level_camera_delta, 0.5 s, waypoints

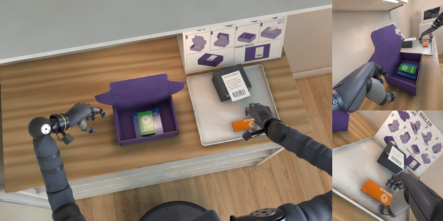R 345 1286 393, 0 100 0, -22 0 98, 55, tips 15 12 124, 21 82 125, 4 82 125, -13 83 122, -28 85 109. L -240 1182 356, 43 90 -8, -52 17 -84, 29, tips 15 -17 125, 15 -77 125, 6 -44 74, -10 -40 66, -21 -39 59. Base. Camera 2115, 1 95 32, 100 -1 0

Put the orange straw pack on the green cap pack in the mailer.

R500509500500500500496t500504500i500496500m500496500r500496500l500495500 L500500500500500500499t500500500i501501500m500500500r500500500l501500500 B500500500
